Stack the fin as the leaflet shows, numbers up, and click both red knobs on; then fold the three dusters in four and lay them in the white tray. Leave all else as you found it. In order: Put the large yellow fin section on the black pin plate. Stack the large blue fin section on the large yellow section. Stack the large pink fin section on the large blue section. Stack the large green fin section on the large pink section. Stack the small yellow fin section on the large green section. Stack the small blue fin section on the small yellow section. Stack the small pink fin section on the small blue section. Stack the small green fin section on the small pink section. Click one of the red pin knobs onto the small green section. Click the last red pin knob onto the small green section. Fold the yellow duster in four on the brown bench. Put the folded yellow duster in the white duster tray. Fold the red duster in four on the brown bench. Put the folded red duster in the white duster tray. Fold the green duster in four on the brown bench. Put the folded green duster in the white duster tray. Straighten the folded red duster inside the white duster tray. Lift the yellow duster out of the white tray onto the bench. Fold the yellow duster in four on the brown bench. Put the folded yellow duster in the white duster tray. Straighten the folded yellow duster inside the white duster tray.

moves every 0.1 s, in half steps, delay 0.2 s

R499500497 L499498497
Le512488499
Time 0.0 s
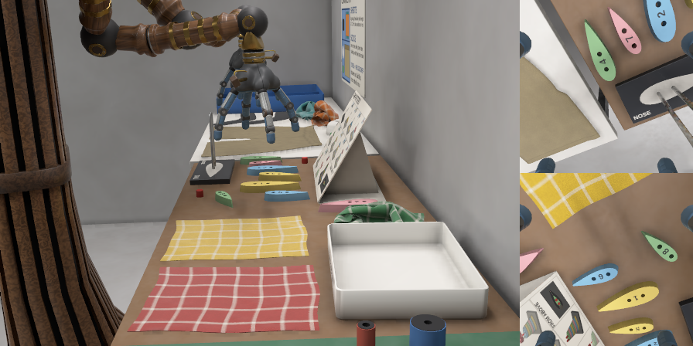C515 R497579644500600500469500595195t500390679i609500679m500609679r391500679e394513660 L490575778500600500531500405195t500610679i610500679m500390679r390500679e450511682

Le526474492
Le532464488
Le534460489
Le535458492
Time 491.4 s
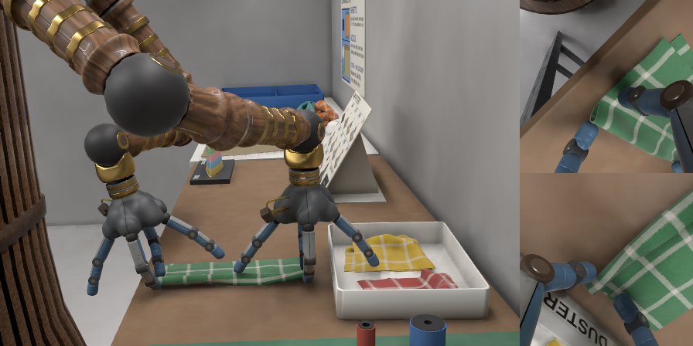C515 R520628526500600500499500600046t500465679i639500664m500530678r362500663e462527444 L444629526525597499500501600049t500536680i639500663m500467679r361500663e456558625

R498498496t500499500 L498498496
R496500496r498500498 L498498494r499500500
R496500496 L498498494i501500500
R498498496r496500496 L498500496i500500501
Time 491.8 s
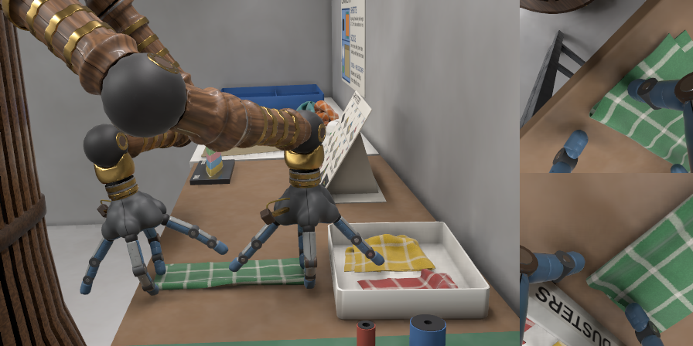C515 R520628524500600500499500600070t500455679i645500659m500545678r357500660e461527443 L444629524525597499500501600070t500545679i645500657m500455679r354500657e456559624

R498498494 L498500496i500500501
R498498494 L498498496
R498498496 L498498496
R498498496 L498500494
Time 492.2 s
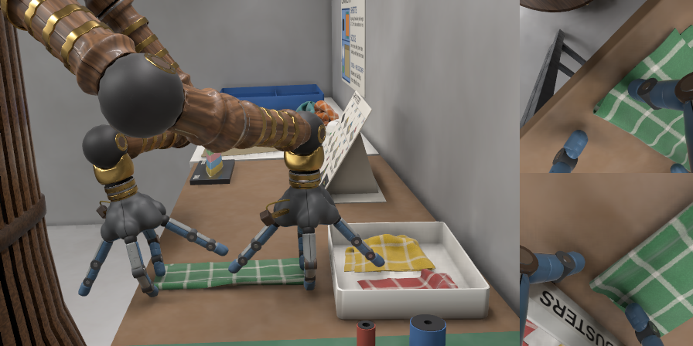C515 R519628522500600500499500600070t500455679i645500659m500545678r357500660e460527442 L444629523525597499500501600070t500545679i646500657m500455679r354500658e456559623

R496500496 L498500494
R496500496 L496500496i501500499
R498498496 L496498496
R498498496 L498498496
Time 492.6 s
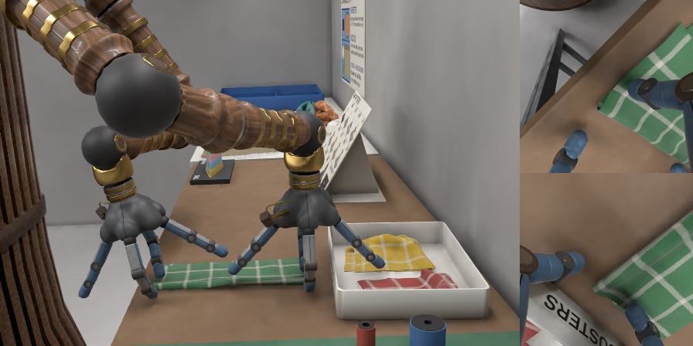C515 R519629521500600500499500600070t500455679i645500659m500545678r357500660e460527441 L444629521525597499500501600070t500545679i645500659m500455679r354500658e455559621

R498498496 L498500496
R498498494 L496500494i502500498
R498498494 L498498494
R498498496 L498498496
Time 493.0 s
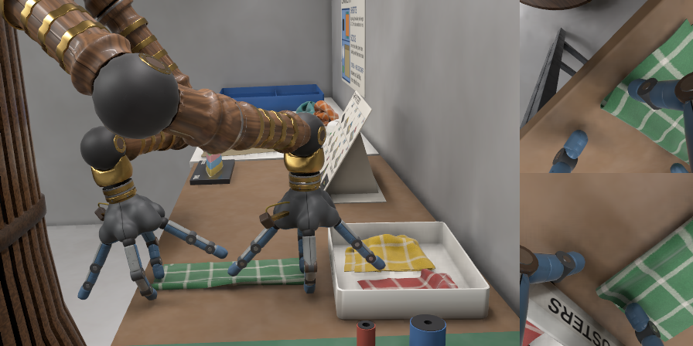C515 R519629520500600500499500600070t500455679i645500659m500545678r357500660e459527441 L443629520525597499500501600070t500545679i644500659m500455679r354500658e455560620

R498498496 L498500496
hold
hold
L498498502
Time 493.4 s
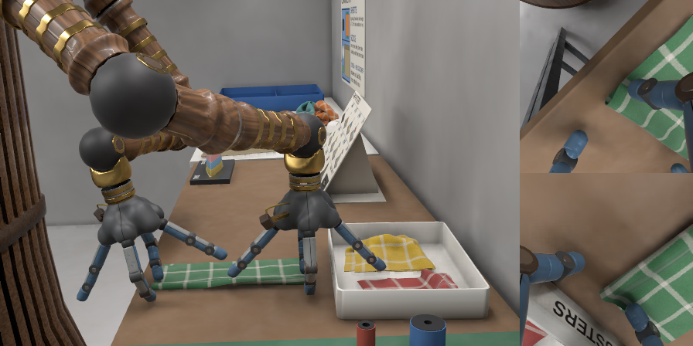C515 R519629518500600500499500600070t500455679i645500659m500545678r357500660e458527440 L443629518525597499500501600070t500545679i644500659m500455679r354500658e455560619

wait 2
L498494502
L496488504
L494480504
L494470504
L492458505
